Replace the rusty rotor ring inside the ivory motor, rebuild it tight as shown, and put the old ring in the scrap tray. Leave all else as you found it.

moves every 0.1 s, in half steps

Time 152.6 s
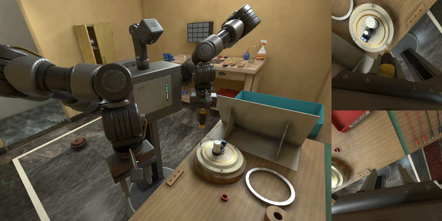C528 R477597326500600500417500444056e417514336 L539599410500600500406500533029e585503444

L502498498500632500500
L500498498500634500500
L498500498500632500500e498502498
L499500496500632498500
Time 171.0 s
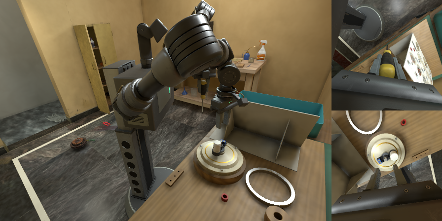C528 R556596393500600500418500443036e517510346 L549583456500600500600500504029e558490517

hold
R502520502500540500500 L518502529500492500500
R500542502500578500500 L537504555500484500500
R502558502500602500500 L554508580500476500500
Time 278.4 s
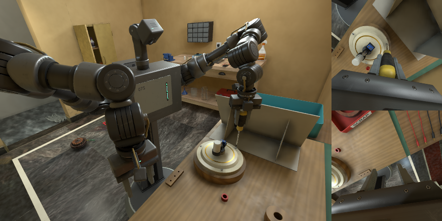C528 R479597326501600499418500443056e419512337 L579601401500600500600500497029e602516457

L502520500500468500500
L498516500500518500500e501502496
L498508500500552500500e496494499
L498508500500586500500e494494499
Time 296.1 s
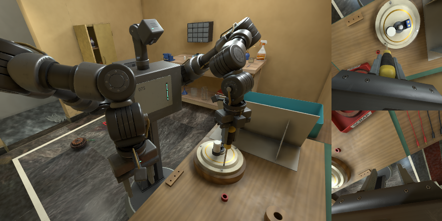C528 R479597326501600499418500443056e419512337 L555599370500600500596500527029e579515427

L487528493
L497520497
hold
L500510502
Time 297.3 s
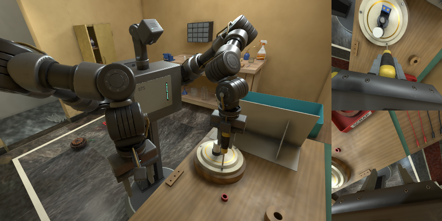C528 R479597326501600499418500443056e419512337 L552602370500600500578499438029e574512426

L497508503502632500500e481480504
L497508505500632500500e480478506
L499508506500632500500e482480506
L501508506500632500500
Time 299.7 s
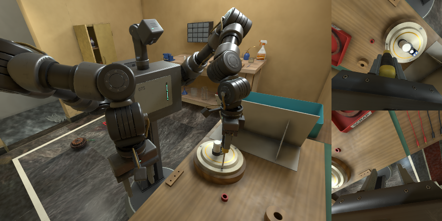C528 R479597326501600499418500443056e419512337 L554602370501600500531500595029e569506428

L500492500
L500486500502474502500
L499486504500426502500
L499494506500386500500
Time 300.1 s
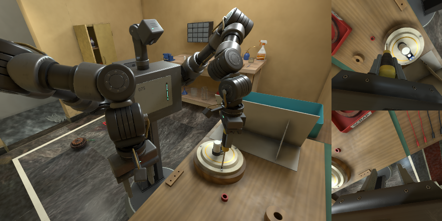C528 R479597326501600499418500443056e419512337 L554600371500600500500500600029e570506429

L498500508500370500500
L499500506500368500500
L497500505500368500500
L495500503500368500500e515518495
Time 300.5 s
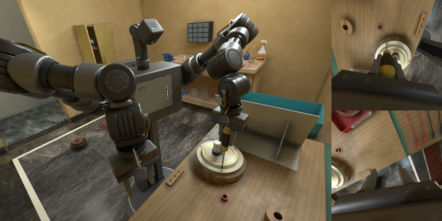C528 R479597326501600499418500443056e419512337 L553600372500600500422500562029e576510428

L493500503500370500500
L494500501500370500500
L494500501500368500500
L494500499500368500500
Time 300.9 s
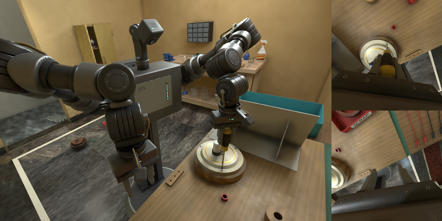C528 R479597326501600499418500443056e419512337 L552600372500600500402500478029e579515427

L494500499500368500500e497504493
L495500497500368500500
L495498495500368500500e491496496
L497500495500368500500e495502495
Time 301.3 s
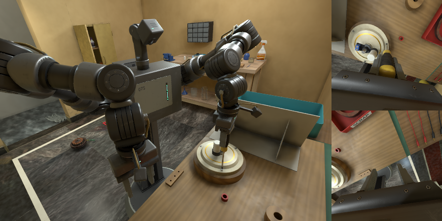C528 R479597326501600499418500443056e419512337 L551600371500600500456500410029e579516426

L499498494500368500500e491494496
L501500494500368500500e495500495
L501500494500368500500e495498497
L503500497500368500500e498502498
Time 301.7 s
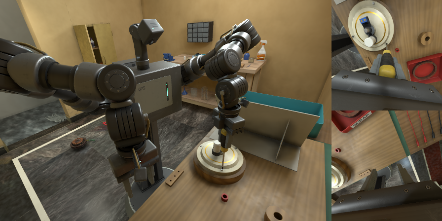C528 R479597326501600499418500443056e419512337 L551601370500600500543500410029e578516425

L505498497500368500500e498498500
L505498497500368500500e500502500
L507500497500368500500
L504506499500396500500
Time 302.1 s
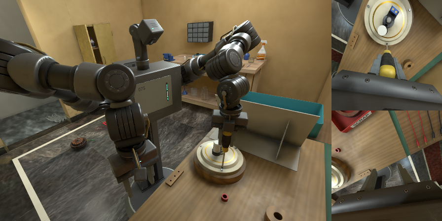C528 R479597326501600499418500443056e419512337 L552600369500600500597500477029e578517424

L504516501500444500500
L500518500500496500500
L498512502500534500500
L498510502500570500500
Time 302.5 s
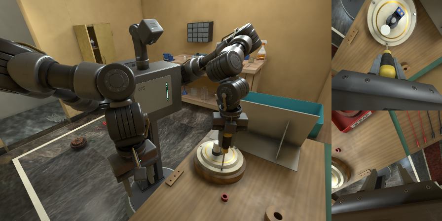C528 R479597326501600499418500443056e419512337 L552602369501600500597499476029e579519423

L496510501500600500500
L496508501502618500500
L495508503500626500500e487480505
L497508505500628500500e486478507
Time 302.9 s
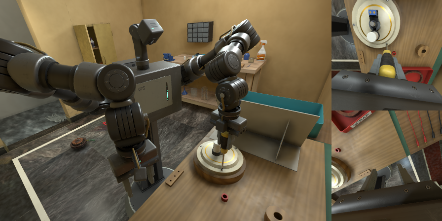C528 R479597326501600499418500443056e419512337 L551602370500600500552500415029e577516424

L499508506500628500500e486478507
L499508506500628500500e486480507
L501508504500628500500e486480507
L501508504500628500500e484478507
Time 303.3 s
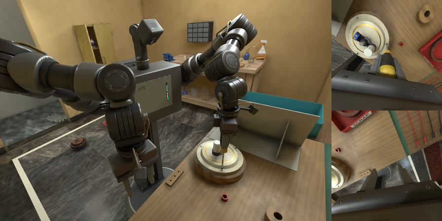C528 R479597326501600499418500443056e419512337 L551602371500600500470500405029e574511426

L503508505500630500500e484480507
L503508505500630500500e484480507
L505508503500628500500e484482507
L506508501500630500500e487484505
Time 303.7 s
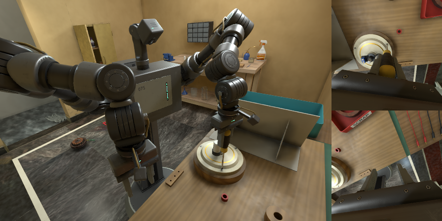C528 R479597326501600499418500443056e419512337 L552602372500600500408500461029e571507428

L506508501500630500500e497496503
L506508499500628500500e504504501
L507508497500628502500e506504501
L507508497500628502500e509508498
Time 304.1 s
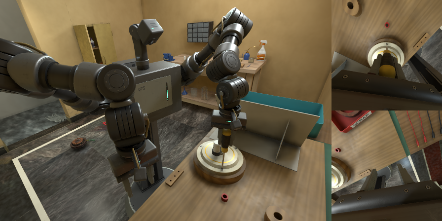C528 R479597326501600499418500443056e419512337 L553602372500600500410500544029e570506429

L505508497500628502500e507506497
L503508495500628500500e507510495
L503508495500628502500e503506495
L501508494500628502500e501504496
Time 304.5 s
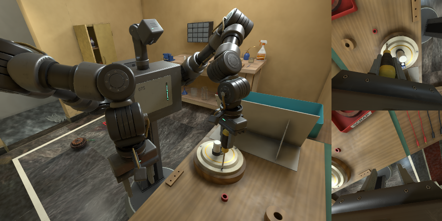C528 R479597326501600499418500443056e419512337 L554602371501600500474500597029e571506428

L501508494500628502500e501506494
L499502494500604500500e498504498
L499492496502558502500
L500486500500494502500
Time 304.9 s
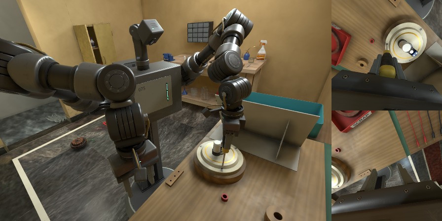C528 R479597326501600499418500443056e419512337 L554602370500600500529500596029e570506428

L499488504500430500500
L498494508500388500500
L498498508500370500500
L497500505500368500500
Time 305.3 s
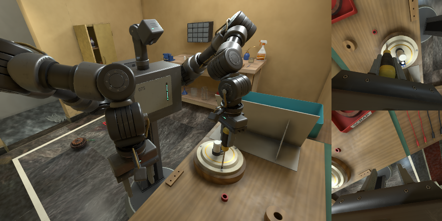C528 R479597326501600499418500443056e419512337 L554600371500600500457500590029e574509429

L495500503500368500500e517518496
L495500503500368500500
L493498503500368500500
L493500503500370500500e510514494
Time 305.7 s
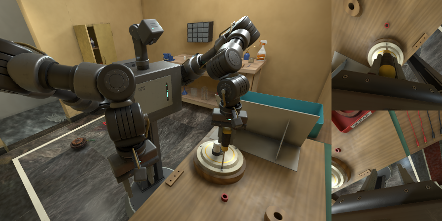C528 R479597326501600499418500443056e419512337 L552600372500600500403500523029e578513427

L494500501500368500500
L494500499500368498500
L495500497500368500500e504514491
L495500495500370500500e497506493
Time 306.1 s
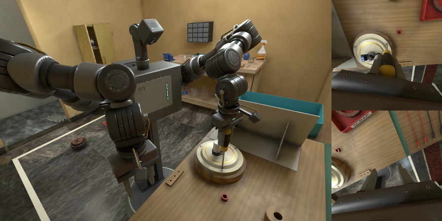C528 R479597326501600499418500443056e419512337 L552600371500600500421500438029e579516426

L497500495500368500500e493498496
L497500495500368500500e495500497
L499498496500368500500e493496496
L499500496500368500500
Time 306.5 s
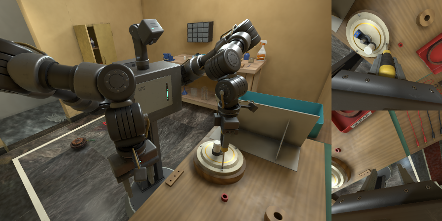C528 R479597326501600499418500443056e419512337 L551600370500600500499500400029e578516425

L501500494500368500500e497500497
L503500495500368500500e498502498
L505498495500368500500e494494501
L505498497500368500500e502504498
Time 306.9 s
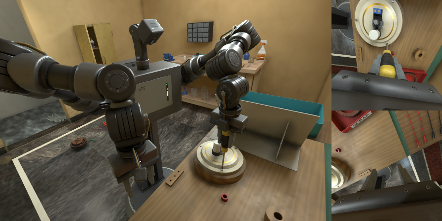C528 R479597326501600499418500443056e419512337 L552601369500600500578500437029e578516425

L504498499500368500500e500498502
L504506499500394500500
L504516501500442500500e502506498
L500518500500496500500
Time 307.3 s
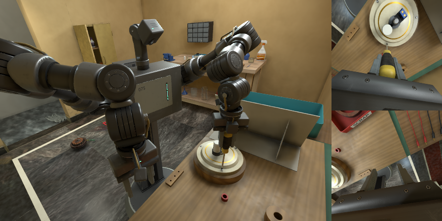C528 R479597326501600499418500443056e419512337 L553602369500600500600500491029e578517424

L498510502500536500500
L498510502500544500500
L500508500500528500500
hold
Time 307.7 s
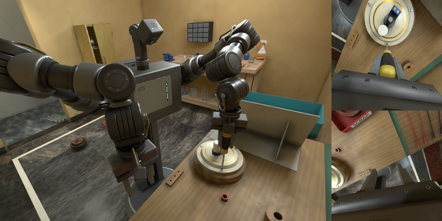C528 R479597326501600499418500443056e419512337 L552602369500600500595500470029e577516424

hold
L500508502500550500500
L498508502500598500500e489484504
L495508503500624500500e483478504
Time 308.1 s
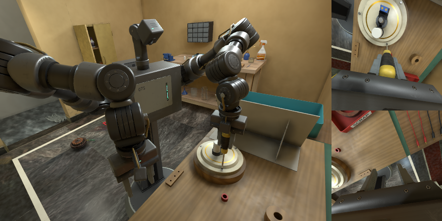C528 R479597326501600499418500443056e419512337 L552602369500600500576500435029e576515425

L495508503500626500500e483478504
L497508503500628500500e483480504
L499508504500630500500e482480506
L501508506500628500500e482480506
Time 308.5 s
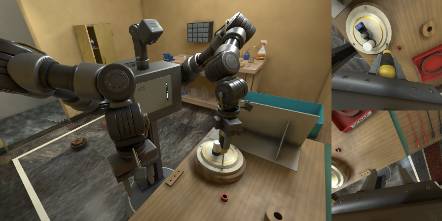C528 R479597326501600499418500443056e419512337 L551602370500600500501500400029e573510426

L501508506500628500500e484480507
L503508505500628500500e482480506
L503508505500628500500e493492503
L503508503500630500500e497496503
